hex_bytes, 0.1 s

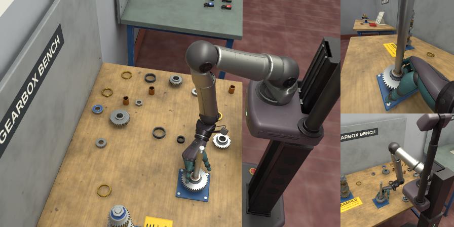R 184 1170 686, 21 82 -53, -79 -17 -59, 72, tips 15 -12 123, 15 105 124, 6 44 74, -10 41 65, -22 40 57. Base. Camera 1236, 5 76 65, 100 -6 0

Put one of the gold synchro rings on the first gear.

8018077858008008007298008008008007C57E4800800800800800800800800800800800800
